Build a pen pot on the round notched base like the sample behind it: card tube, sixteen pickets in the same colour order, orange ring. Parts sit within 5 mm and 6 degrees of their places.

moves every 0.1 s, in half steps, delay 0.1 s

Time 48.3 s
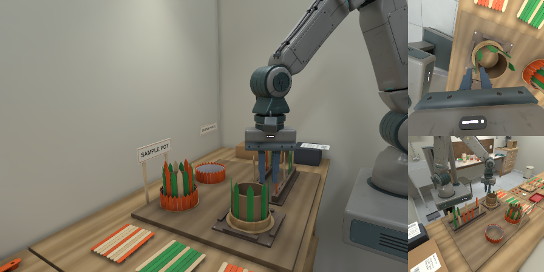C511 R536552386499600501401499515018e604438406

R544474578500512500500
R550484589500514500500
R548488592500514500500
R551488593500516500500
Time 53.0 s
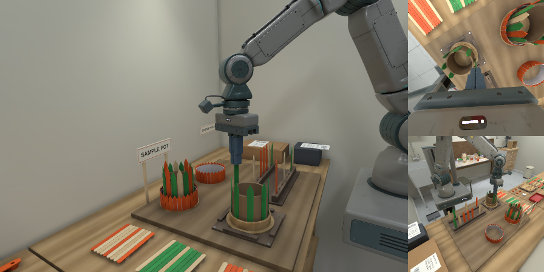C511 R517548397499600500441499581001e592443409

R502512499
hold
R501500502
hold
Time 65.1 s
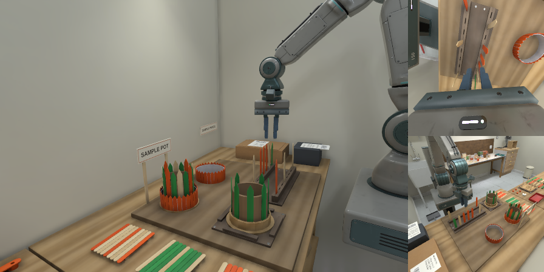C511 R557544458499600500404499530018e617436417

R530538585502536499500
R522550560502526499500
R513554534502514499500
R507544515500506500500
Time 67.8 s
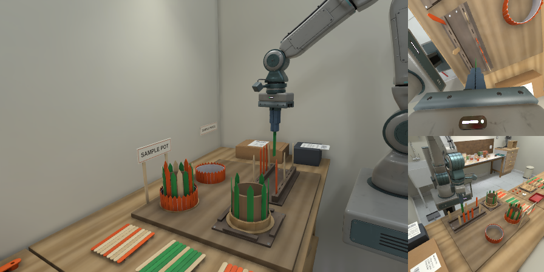C511 R556538450499600501443499582001e622435410

R449506420498536501500
R448506422500538500500
R448506422500538500500
R447508420498536501500
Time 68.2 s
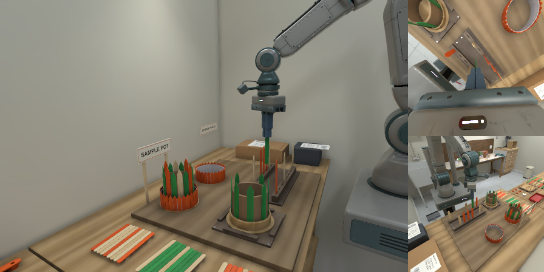C511 R545539433500600501467499595001e617435409

R447506420499536503500
R451508421501536502500
R453510420500536500500
R455514420498536501500
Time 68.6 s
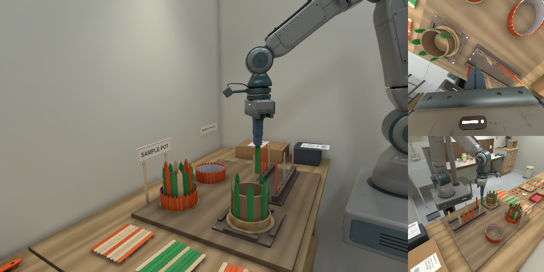C511 R534541415499600501493499600001e609437409

R460520422499534503500
R473528437499524503500
R487536458500514500500
R496532480
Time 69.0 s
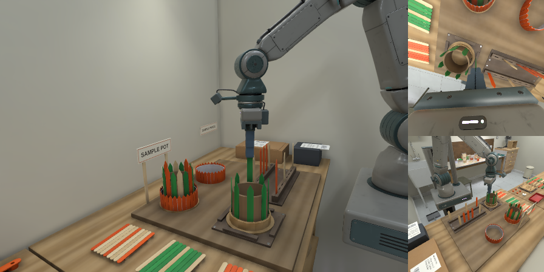C511 R527546400499600500514500599001e600440408

R500524494
R502512499
hold
hold
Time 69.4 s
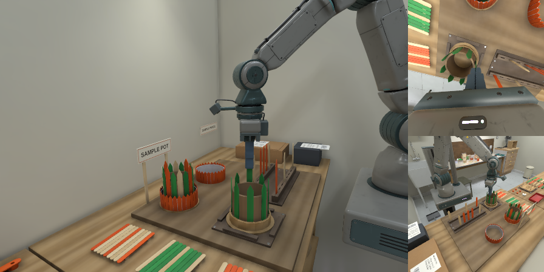C511 R527550399499600501516500599001e599440408

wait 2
R499502496
R498506494
R499514496
R499518498
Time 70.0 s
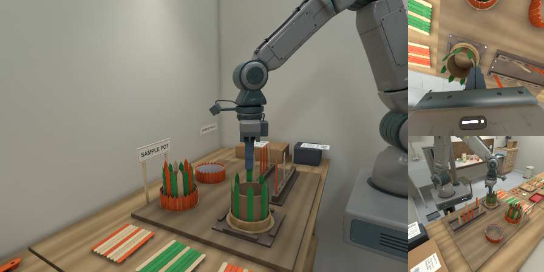C511 R526551398499600501516500599001e597441408

R500522500
R500526500
R500522500
R500514500
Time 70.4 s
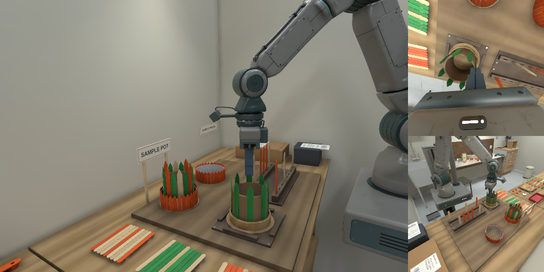C511 R526556398499600501515500599001e594442408

R500508500
hold
R500500500
hold
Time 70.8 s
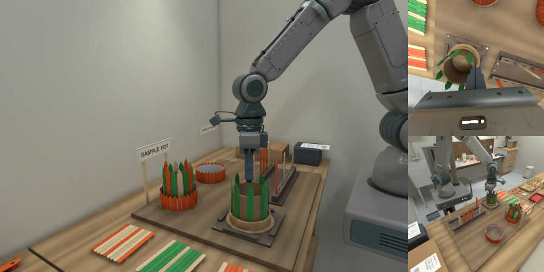C511 R526557398499600501516500599001e594442408

R500500500498500501517
hold
R500500500500500500500
hold
hold
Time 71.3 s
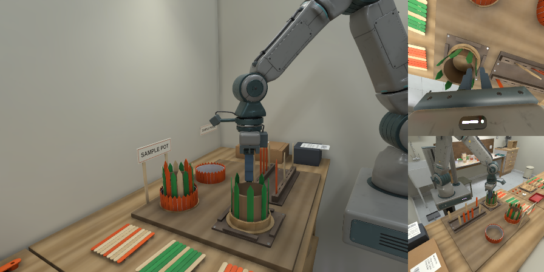C511 R526558398499600500515500599018e594442408

hold
R500478500
R501458502500498500500
R507456515500492500500
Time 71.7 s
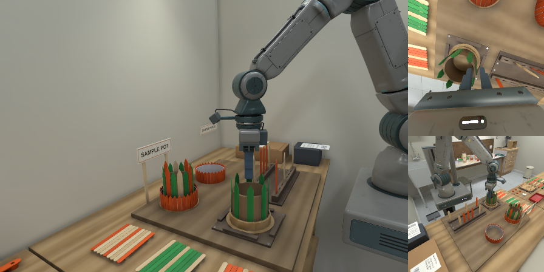C511 R526553398499600500515500599018e596441408

R511468528500482500500
R511482534500474500500
R511492534500468500500
R510496532500464500500
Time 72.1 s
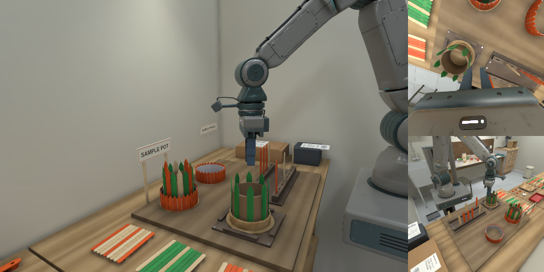C511 R528549405499600500497500600018e601439409

R510496532500464500500
R510496532502464499500
R510498532502464499500
R510500532500464500500
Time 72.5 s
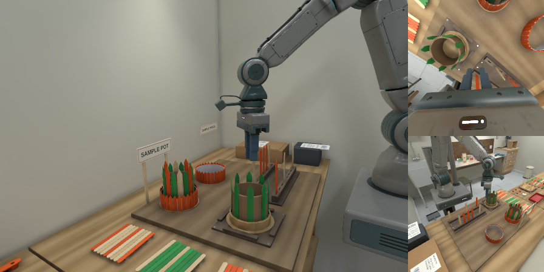C511 R531548411499600501470499596018e604439411

R510500532500464500500
R510500532500464500500
R510500532500464500500
R510500532500464500500
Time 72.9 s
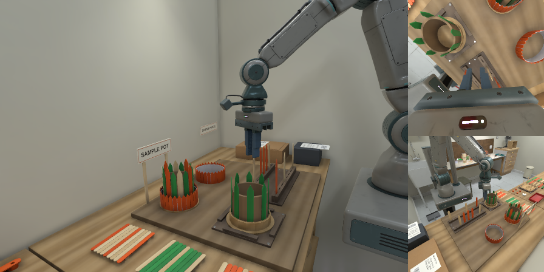C511 R533548418499600500446499584018e606438414

R510502532502464499500
R510502532502464499500
R510504532500464500500
R510508530500464500500
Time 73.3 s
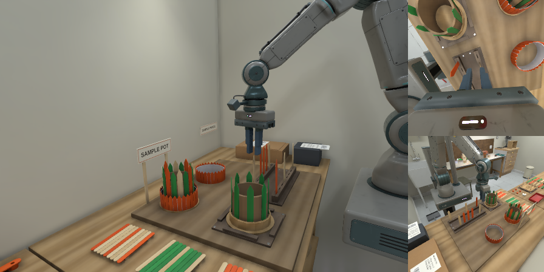C511 R535548426499600500425499567018e607438416

R509512529500466500500
R507522523500476500500
R506532519500488500500
R504530511
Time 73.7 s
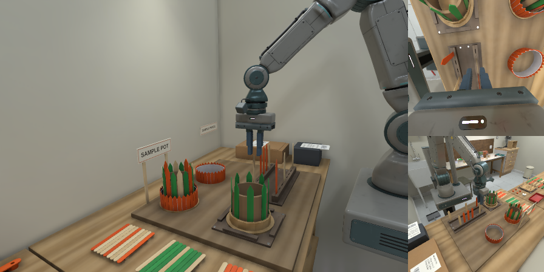C511 R537553431499600500415499552018e605439419

R501522504
R499512498
R499504498
hold
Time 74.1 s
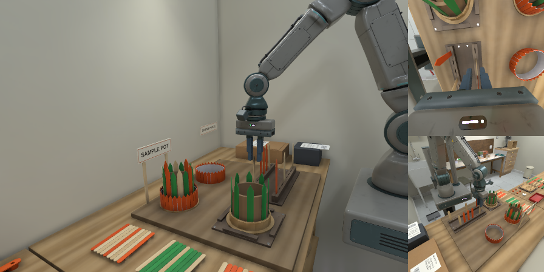C511 R537556431499600500415499552018e604440420

hold
hold
R500500500500498500482
hold
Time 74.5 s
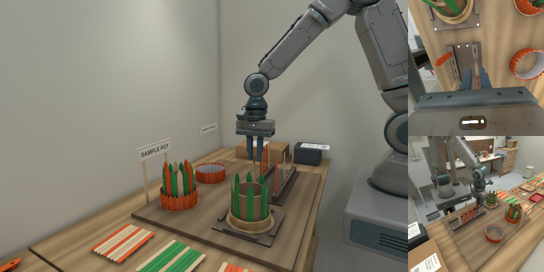C511 R537556431499600500414499551001e604440420

hold
hold
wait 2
R500478500
R500454500
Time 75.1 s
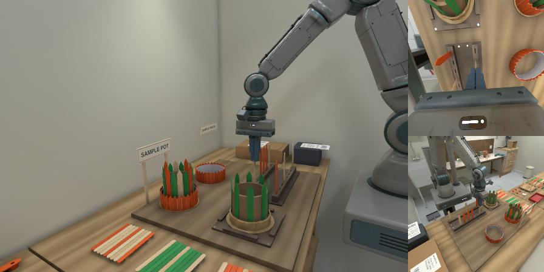C511 R537556431499600500414499551001e605440419

R500434500
R500424500500502500500
R498414494500512500500
R496408480500522500500
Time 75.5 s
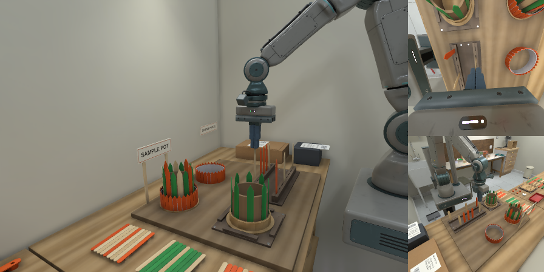C511 R537541431498600500415499553001e613437414

R492422448500528500500
R489444420499530498500
R485466400499530498500
R485480394500530500500
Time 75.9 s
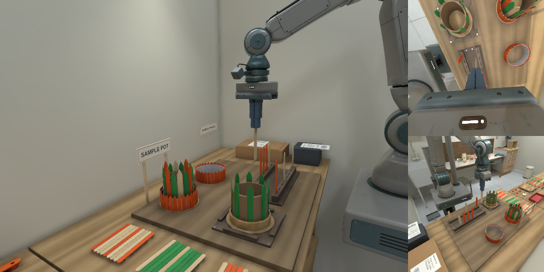C511 R535526418499600500428499569001e617435408

R486484391500530500500
R486484391500530500500
R484486392498528501500
R484490392498528501500
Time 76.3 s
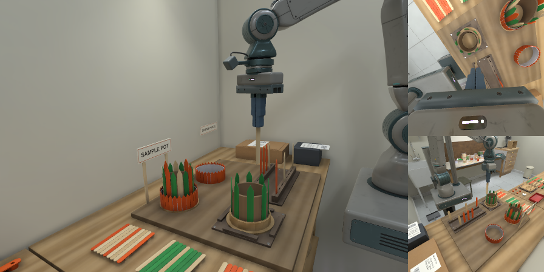C511 R532522394499600501444499583001e614436405

R485512400498530501500
R485538414498530501500
R488572451498530501500
R493594485500528500500
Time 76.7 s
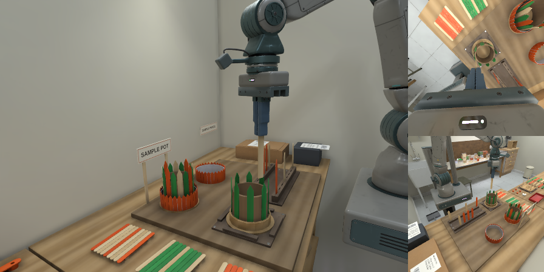C511 R528527374499600500463500593001e605438404

R497592505500520500500
R498574507498512501500
R500550506
R499530504
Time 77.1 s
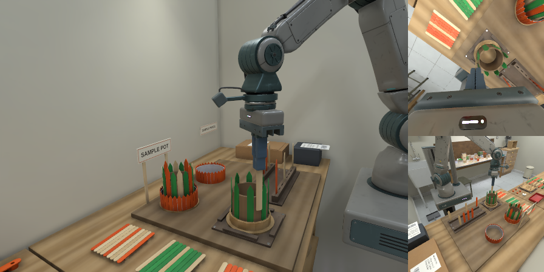C511 R528545375499600500476500597001e597441405

R501514502
hold
R500498500
hold
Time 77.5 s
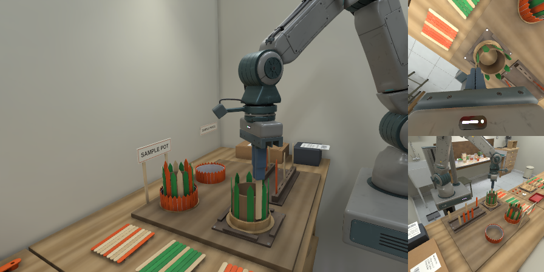C511 R528548375499600500476500597001e596441405

hold
hold
R499504504
R498508507
R497512505
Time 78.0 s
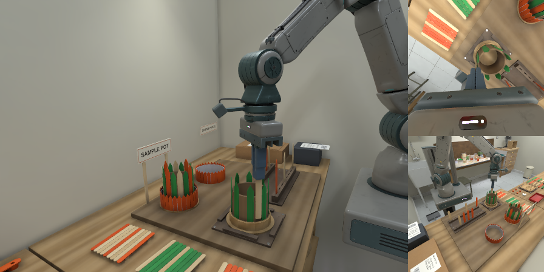C511 R527548375499600500476500597001e596441406

R501516502
R500522500
R500526500
R500522500
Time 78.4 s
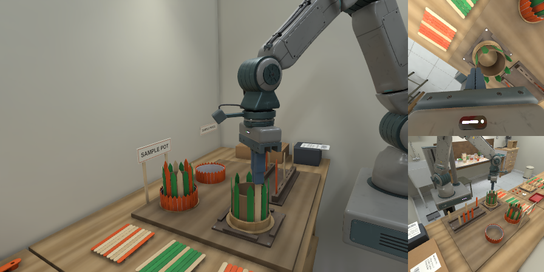C511 R527552376499600500476500597001e593443406

R500514500
R500508500
hold
hold
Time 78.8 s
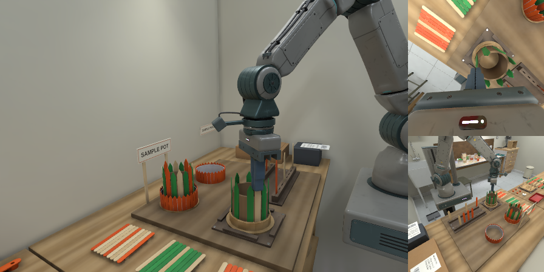C511 R527555376499600500476500597001e592443406

R501500502500500500517
hold
hold
hold
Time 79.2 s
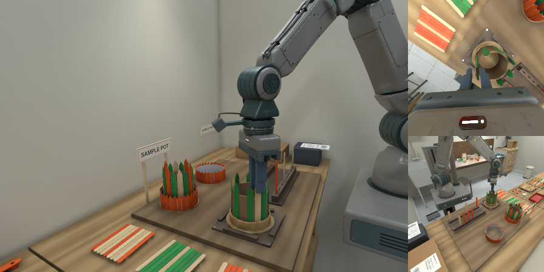C511 R527555376499600500476500597018e592443406

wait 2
R500478500
R504458505500498500500
R521458531500490500500
R537472562500480500500
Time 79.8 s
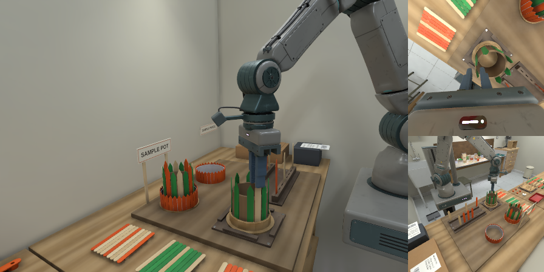C511 R528550377499600500475500597018e597441406

R550484583500472500500
R554490588500466500500
R554494590502464499500
R555494592502464499500
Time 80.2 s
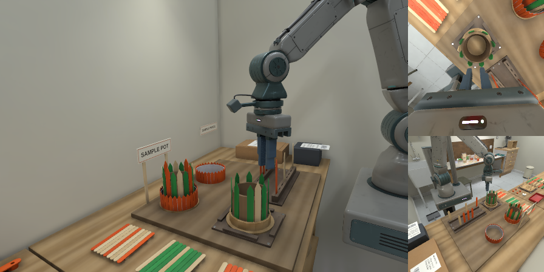C511 R538546395498600500454500589018e612436408

R557494591502464499500
R557494591502464499500
R555498592501464497500
R552502590499464498500
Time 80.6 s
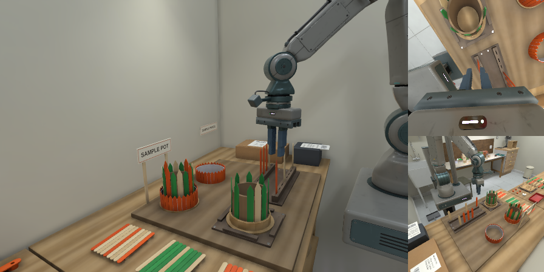C511 R550545414498600500433499574018e622434405

R552512588500464500500
R550524583502466499500
R538538559502474499500
R522546535502484499500
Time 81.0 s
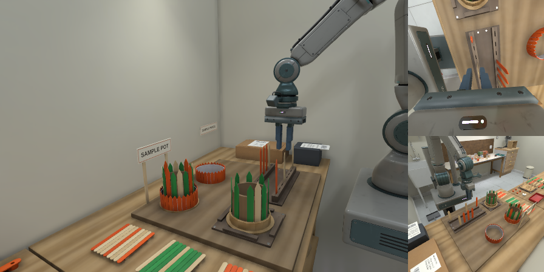C511 R561549433499600500417499555018e624434407

R509538514
R501524504
R500512500
hold
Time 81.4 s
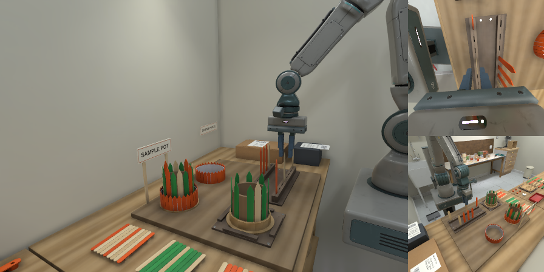C511 R563556435499600501414499551018e620435410

hold
hold
hold
R500500500500500500482
hold
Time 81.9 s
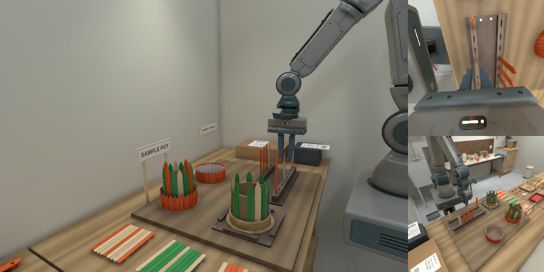C511 R563556435499600501414498551013e620435410

hold
hold
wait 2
R500480500
R500458500
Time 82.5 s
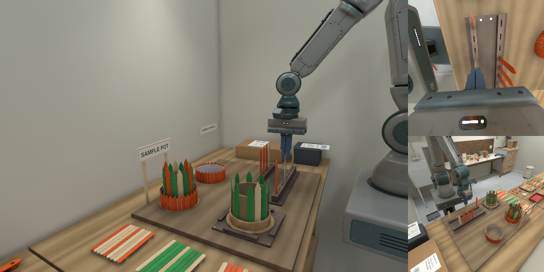C511 R563556435499600501414499551001e621435409

R500440500
R500430500
R497420497500492500500
R491414490500484500500
